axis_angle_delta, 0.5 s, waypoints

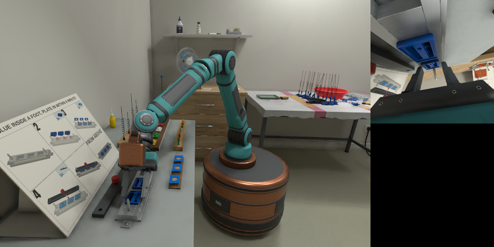R 587 845 38, 4 74 -67, -100 5 0, 46. Base. Camera 445 1354 434, -1 -94 -33, -100 0 1

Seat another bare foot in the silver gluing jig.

position: 0.4 -1.0 2.8; rotation: -0.07 0.71 -0.70 5.2; gripper: 4.6
base: 0.0 0.0 0.0
